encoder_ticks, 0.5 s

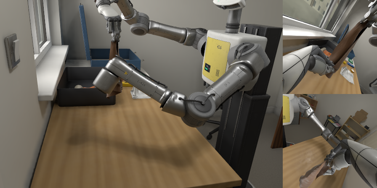R joints 95 29 -39 64 114 -103 -41, 650 3 402, -6 -2 -100, -34 94 0, 0, tips 18 48 134, 28 55 136, 7 51 135, -11 47 60. L joints 56 36 -28 80 118 -75 18, 649 47 212, -67 -62 -41, -68 73 0, 0, tips 18 -45 135, 25 -56 136, 8 -53 135, -11 -44 66. Torso joints 642. Base. Camera 791 1065 551, -24 -90 -36, -97 23 5
3133,2383,1609,2775,3348,876,1585,0,18,48,134,28,55,136,7,51,135,-11,47,60,2681,2463,1732,2963,3392,1196,2249,0,18,-45,135,25,-56,136,8,-53,135,-11,-44,66,642,0,0,2048

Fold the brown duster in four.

3134,2383,1609,2774,3348,875,1584,0,21,74,121,21,38,129,5,40,127,-11,46,60,2680,2463,1732,2963,3392,1196,2249,1,21,-76,121,21,-37,128,5,-40,127,-11,-45,61,642,0,0,2048
